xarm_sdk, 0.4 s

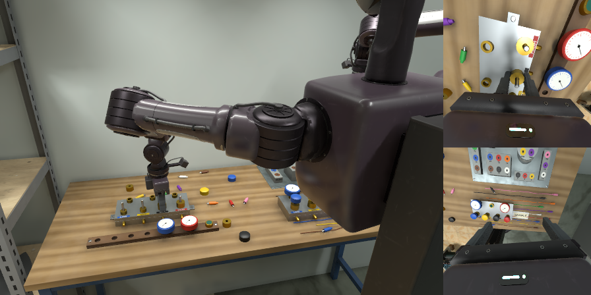R 405 -313 344, 0 0 -100, 0 -100 0, 110. L 507 373 52, 0 -1 -100, -100 6 0, 29. Base. Camera -369 511 673, 84 -34 -42, -38 -93 1
right.set_servo_cartesian([405.2, -313.3, 344.1, -180.0, 0.1, 0.0])
right.set_gripper_position(850)
left.set_servo_cartesian([506.6, 373.3, 51.9, -179.9, -0.3, -93.2])
left.set_gripper_position(224)
base.move(0.0, 0.0, 0.0)

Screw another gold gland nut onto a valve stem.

right.set_servo_cartesian([405.1, -313.4, 344.0, -179.9, 0.1, 0.0])
left.set_servo_cartesian([506.6, 372.8, 52.0, -180.0, -0.4, -93.6])
left.set_gripper_position(340)
base.move(-0.1, 0.0, 0.0)
